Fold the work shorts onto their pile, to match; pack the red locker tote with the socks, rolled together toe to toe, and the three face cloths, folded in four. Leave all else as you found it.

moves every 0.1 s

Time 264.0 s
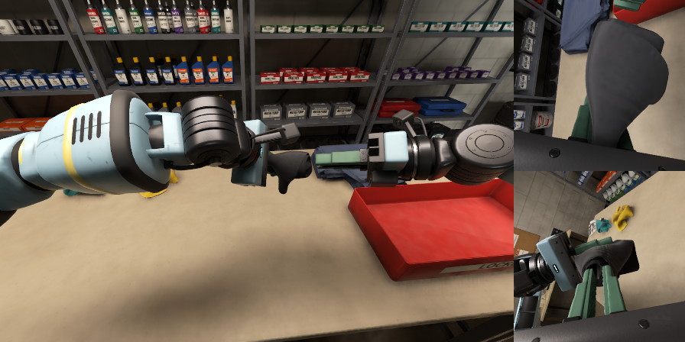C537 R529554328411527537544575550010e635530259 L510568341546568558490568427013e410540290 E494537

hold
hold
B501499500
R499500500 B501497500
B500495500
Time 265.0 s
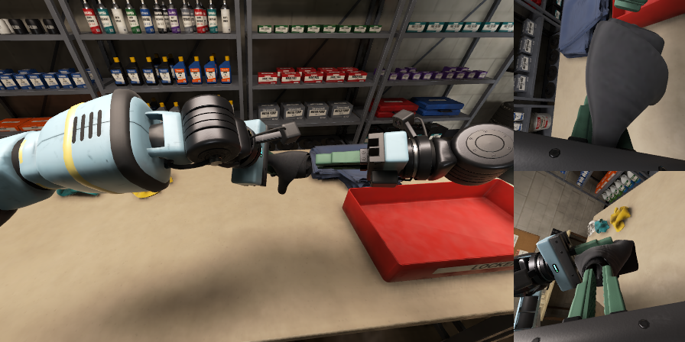C537 R529554328411528537544575550010e635529258 L510568341546568557491568427013e410540290 E494537

B501490500
B501489500
B501489500
B501490500
B501490500
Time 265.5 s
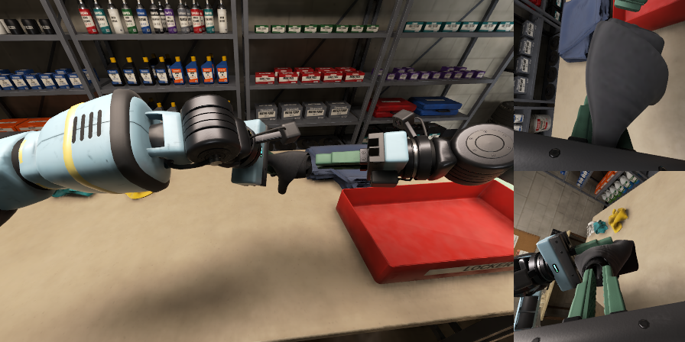C537 R529554328411528537544575550010e635529258 L510568341546568557491568427013e410540290 E494537

L499500500 B501490500
B501490500
B501490500
B500491500
B500492500
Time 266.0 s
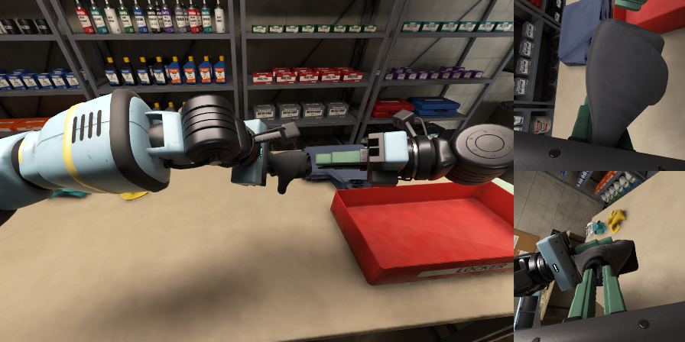C537 R529554328411528537544575550010e635529258 L510568341546568557491568427013e410540290 E494537

B501494500
B501495500
B500496500
B500496500
hold
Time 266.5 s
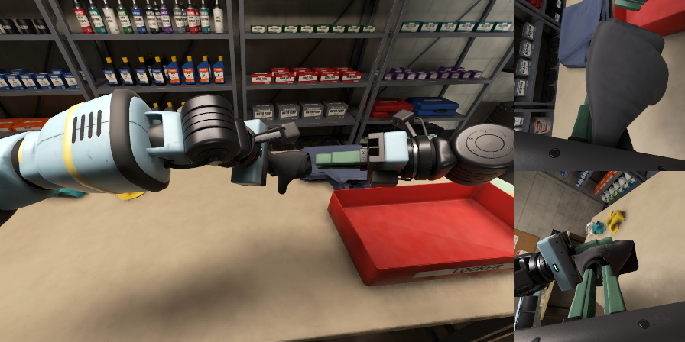C537 R529554328411527537544575550010e635529258 L510568342546568557491568427013e410540290 E494537

hold
B500499500
B500498500
B500497500
B501495500
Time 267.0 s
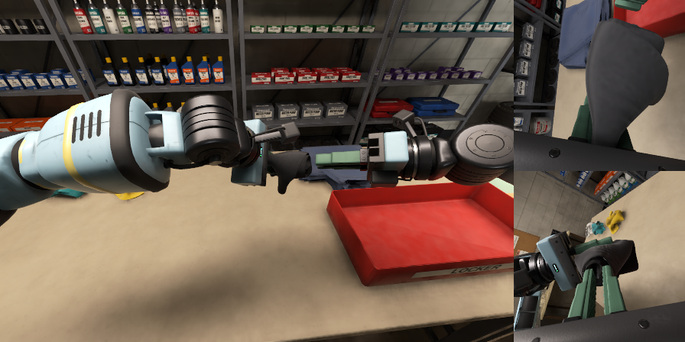C537 R529554328411528537544575550010e635529258 L510568342546568557491568427013e410540290 E494537

B501494500
B501493500
B501492500
B501491500
B500491500
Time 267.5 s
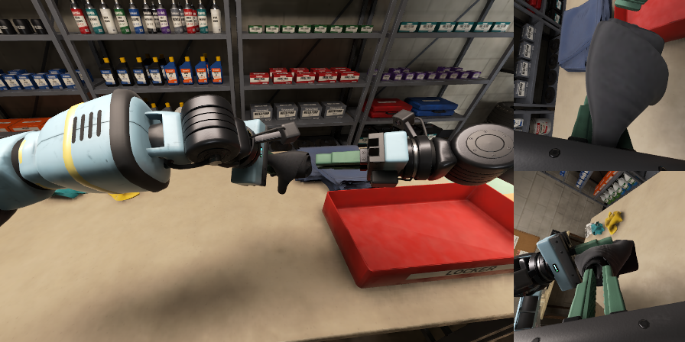C537 R529554328411528537544575550010e635529258 L510568342546568557491568427013e410540290 E494537

B500490500
B501489500
B501489500
B501490500
B501490500
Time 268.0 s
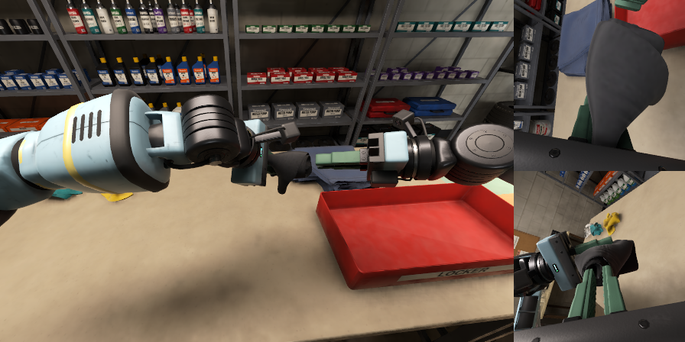C537 R529554328411527537544575550010e635529258 L510568341546568557491568427013e410540290 E494537

B501490500
B501490500
B501491500
B501492500
B501493500
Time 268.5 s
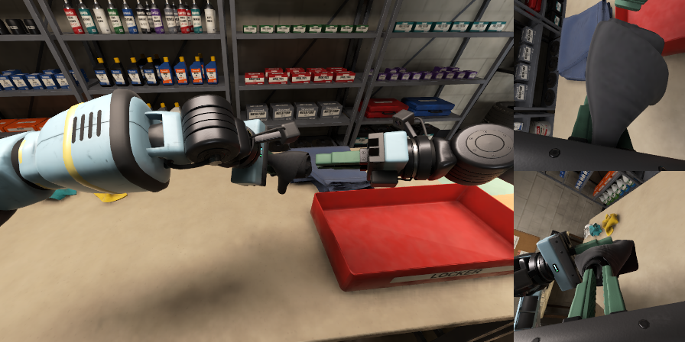C537 R529554328411527537544575550010e635529258 L510568341546568557491568427013e411540290 E494537

B500494500
B500495500
B500496500
B501497499
hold
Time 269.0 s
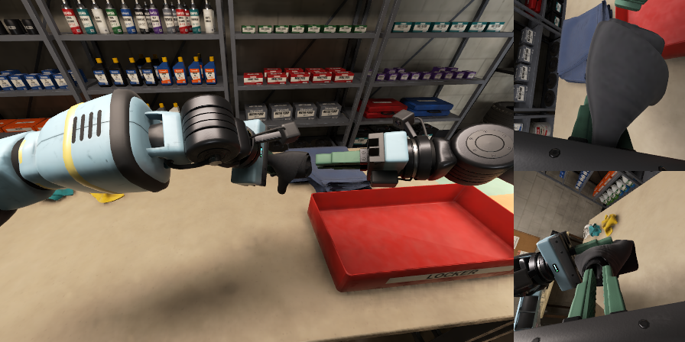C537 R529554328411527537544575550010e635529258 L510568342546568557491568427013e410540290 E494537

B500499500
B500498501
B500497500
B500496500
B500495500
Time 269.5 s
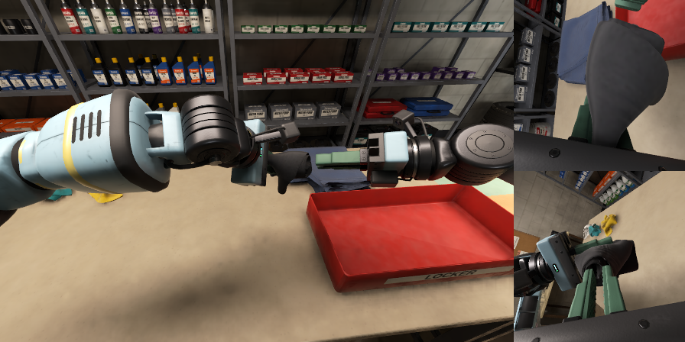C537 R529554328411528537544575550010e635529258 L510568342546568557491568427013e410540290 E494537

B501494500
B501492500
B501491500
B501491500
B501490500
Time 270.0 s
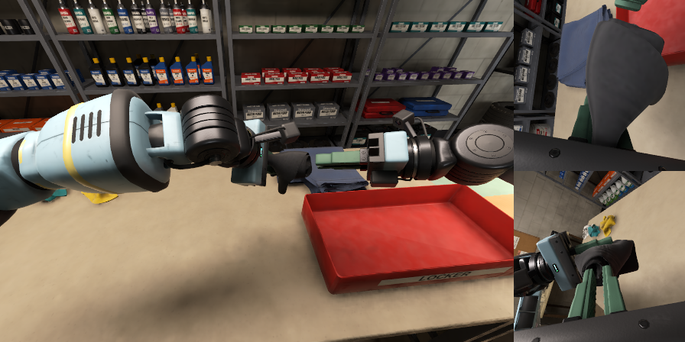C537 R529554328411527537544575550010e635529258 L510568341546568557491568427013e410540290 E494537

B501490500
B501490500
B501489500
B501489500
B501490500
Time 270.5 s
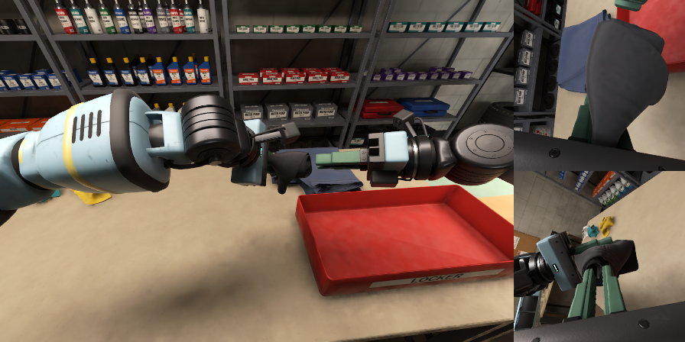C537 R529554328411528537544575550010e636529258 L510568341546568557491568427013e411540290 E494537

B500491500
B500491500
B501492500
B501493500
B501494500
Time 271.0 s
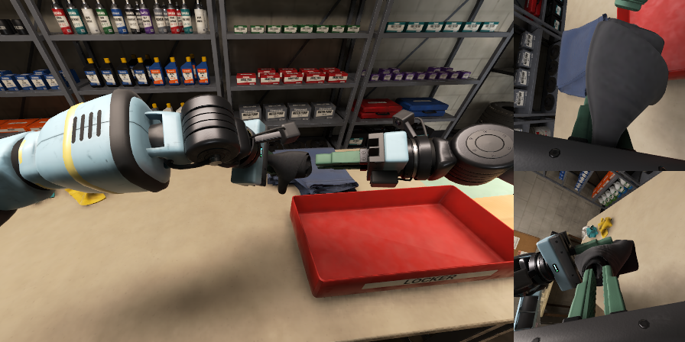C537 R529554328411528537544575550010e635529258 L510568341546568557491568427013e410540290 E494537

B500495500
B500497500
B500498500
hold
B500499500
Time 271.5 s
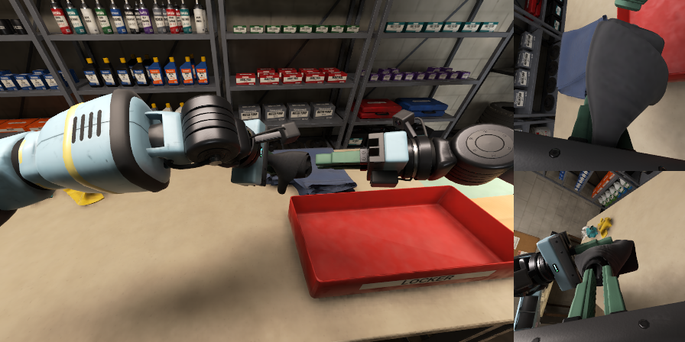C537 R529554328411528537544575550010e636529258 L510568342546568557491568427013e411540290 E494537

B500498500
B501496500
B501494500
B501493500
B500492500
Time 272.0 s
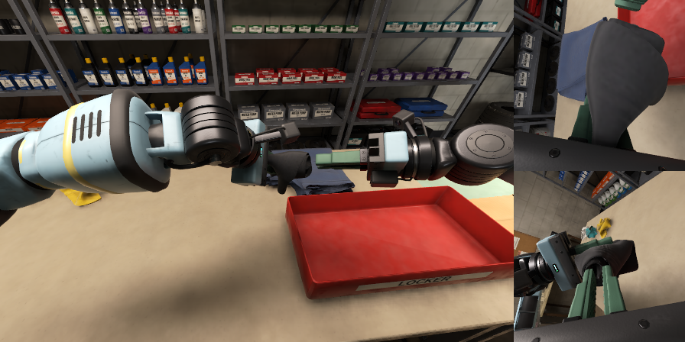C537 R529554328411528537544575550010e635529258 L510568341546568557491568427013e410540290 E494537

B500491500
B501490500
B501490500
B501490500
B501490500
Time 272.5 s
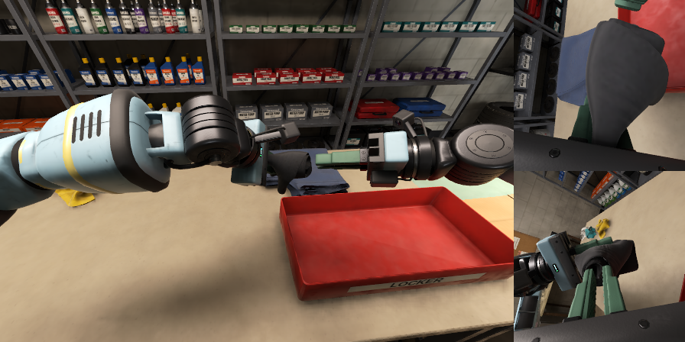C537 R529554328411528537544575550010e635529258 L510568341546568557491568427013e410540290 E494537

B501490499
B501490499
B501491500
B501492501
B500494500
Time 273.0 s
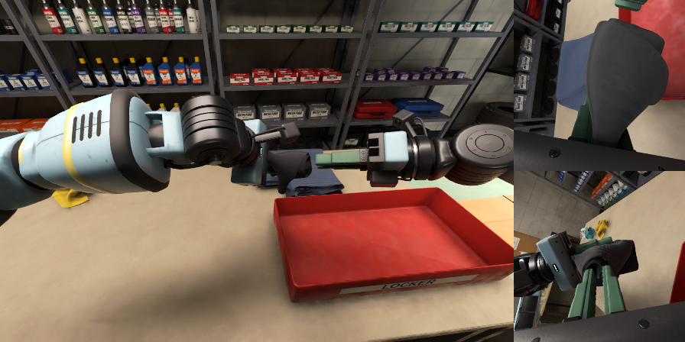C537 R529554328411527537544575550010e635529258 L510568341546568557491568427013e411540290 E494537

B500495500
B500496500
hold
B500499500
B501499500
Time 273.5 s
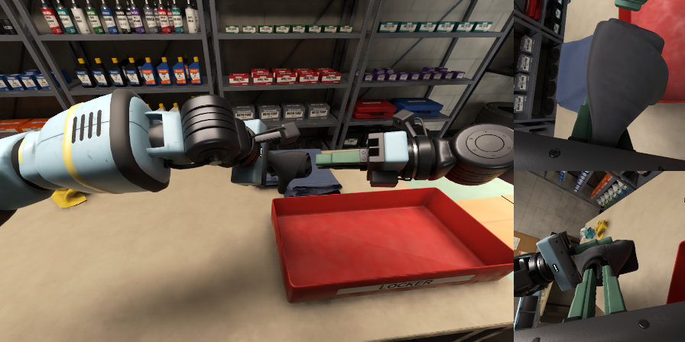C537 R529554328411528537544575550010e635529258 L510568341546568557491568427013e411540290 E494537

B501498500
B500497500
B500495500
B500494500
B501493500
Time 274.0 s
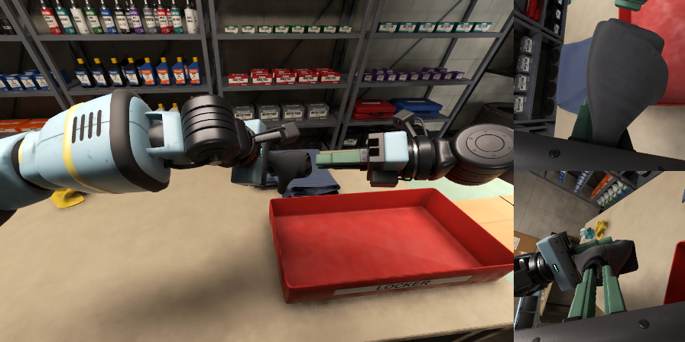C537 R529554328411528537544575550010e635529258 L510568342546568557491568427013e410540290 E494537

B501492500
B501491500
B501490500
B501490500
B501490500
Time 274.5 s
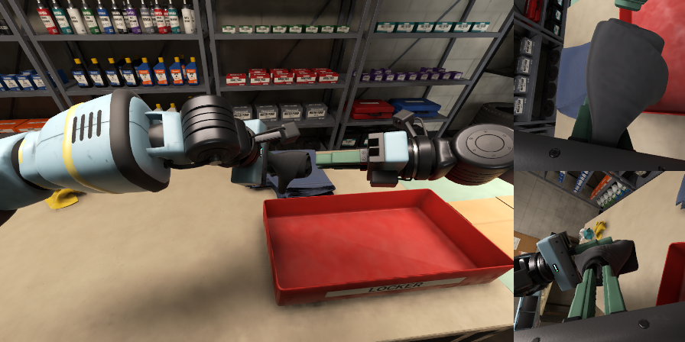C537 R529554328411527537544575550010e635529258 L510568342546568557491568427013e410540290 E494537

B501489500
B501489500
B501490500
B501490500
B500491500
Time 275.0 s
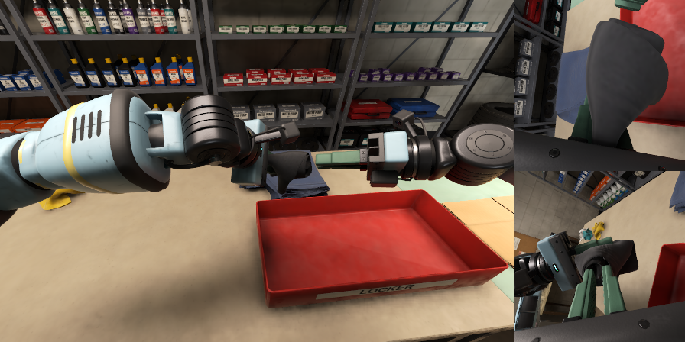C537 R529554328411528537544575550010e635529258 L510568341546568557491568427013e410540290 E494537

B500491500
B501492500
B501493500
B501494499
B500495500
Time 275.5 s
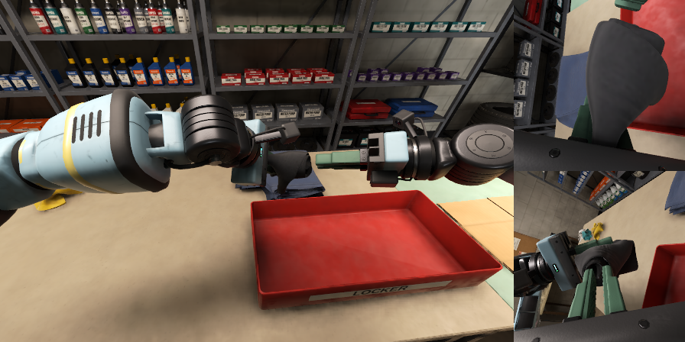C537 R529554328411528537544575550010e636529258 L510568341546568557491568427013e411540290 E494537

hold
B500499500
hold
B500498500
B500497500
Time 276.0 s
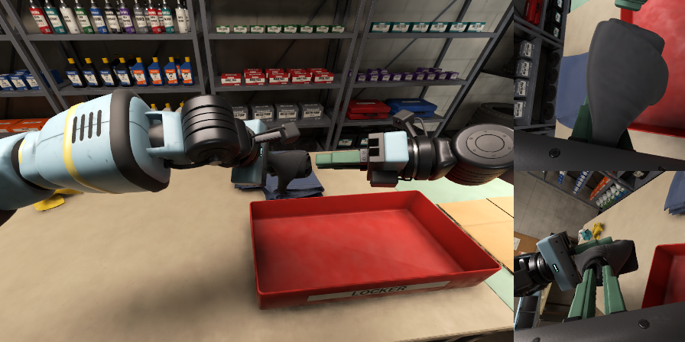C537 R529554328411528537544575550010e636529258 L510568341546568557491568427013e411540290 E494537

B501495500
B501494500
B501493500
B501492500
B501491500
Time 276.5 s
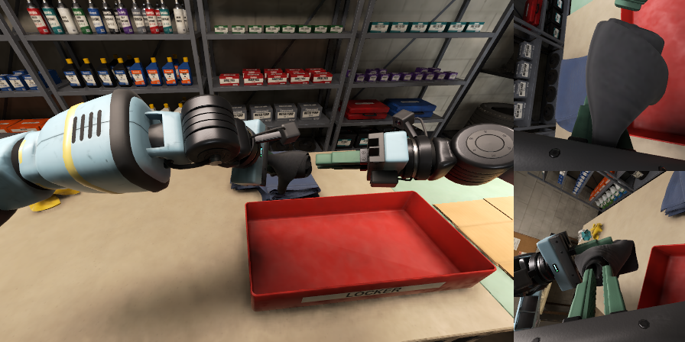C537 R529554328411528537544575550010e636529258 L510568342546568557491568427013e411540290 E494537

B500490500
B500490500
B501490500
B501490500
B501490500
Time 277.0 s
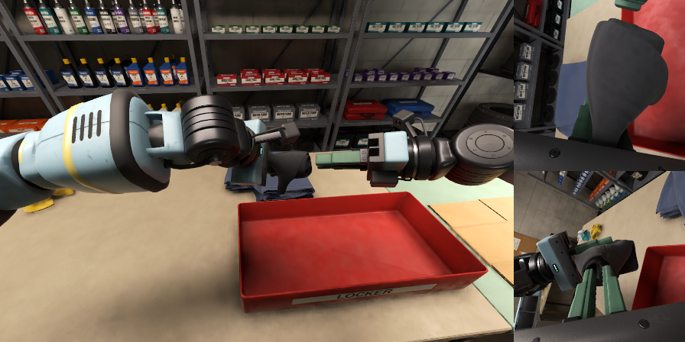C537 R529554328411528537544575550010e635529258 L510568341546568557491568427013e410540290 E494537

B501491500
B501492500
B501493500
B500495500
B500497500
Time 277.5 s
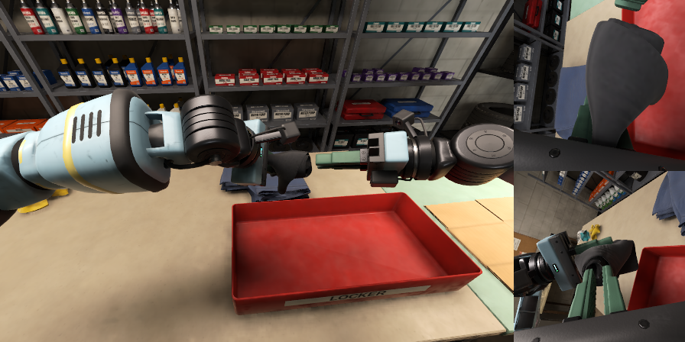C537 R529554328411527537544575550010e635529258 L510568341546568557491568427013e410540290 E494537

B500498500
hold
B500499500
B500497500
B501495500
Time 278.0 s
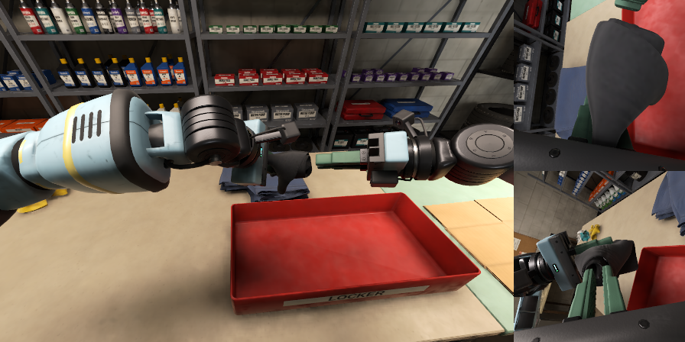C537 R529554328411528537544574550010e636529258 L510568342546568557491568427013e411540290 E494537

B501494500
B501493500
B501492500
B501491500
B500490500
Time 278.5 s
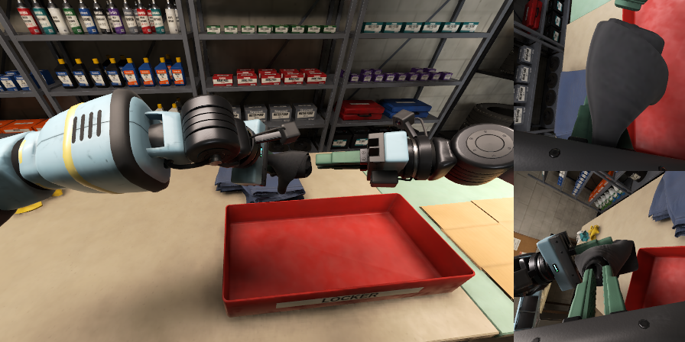C537 R529554328411528537544575550010e635529258 L510568342546568557491568427013e410540290 E494537

B500490500
B501490500
B501490500
B501490500
B501490500
